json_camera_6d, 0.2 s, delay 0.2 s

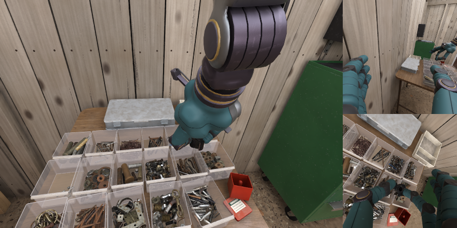R 71 60 525, -5 45 89, 78 -54 32, 117, tips 0 -29 231, 37 117 235, 0 117 235, -37 20 234. L -682 -176 529, 84 -19 50, 53 43 -73, 202, tips 0 120 232, 37 -117 234, 0 -117 234, -37 -117 234. Camera 477, 5 -83 -55
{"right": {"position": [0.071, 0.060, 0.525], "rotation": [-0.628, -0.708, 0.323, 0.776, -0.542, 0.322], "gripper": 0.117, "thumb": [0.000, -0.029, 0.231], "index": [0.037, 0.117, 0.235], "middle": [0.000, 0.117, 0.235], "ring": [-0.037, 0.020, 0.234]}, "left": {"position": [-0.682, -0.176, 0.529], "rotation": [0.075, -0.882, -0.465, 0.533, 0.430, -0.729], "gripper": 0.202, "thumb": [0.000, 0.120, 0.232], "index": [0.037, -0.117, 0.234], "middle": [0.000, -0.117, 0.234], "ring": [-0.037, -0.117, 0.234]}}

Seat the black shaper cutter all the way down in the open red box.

{"right": {"position": [0.139, 0.074, 0.509], "rotation": [-0.656, -0.682, 0.322, 0.752, -0.558, 0.349], "gripper": 0.102, "thumb": [0.000, -0.019, 0.228], "index": [0.037, 0.116, 0.235], "middle": [0.000, 0.116, 0.235], "ring": [-0.037, 0.005, 0.228]}, "left": {"position": [-0.682, -0.176, 0.529], "rotation": [0.074, -0.881, -0.467, 0.534, 0.430, -0.728], "gripper": 0.202, "thumb": [0.000, 0.120, 0.232], "index": [0.037, -0.117, 0.234], "middle": [0.000, -0.117, 0.234], "ring": [-0.037, -0.117, 0.234]}}
